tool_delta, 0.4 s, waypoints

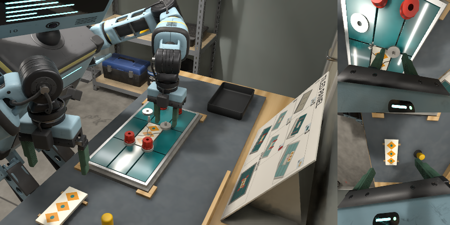R -221 499 533, 1 100 0, 98 -1 -18, 110. L 14 605 861, 0 100 0, 94 0 -35, 47. Base. Camera 666, 2 55 83, 100 -4 0

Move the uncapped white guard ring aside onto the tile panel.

R500500500 L500499511
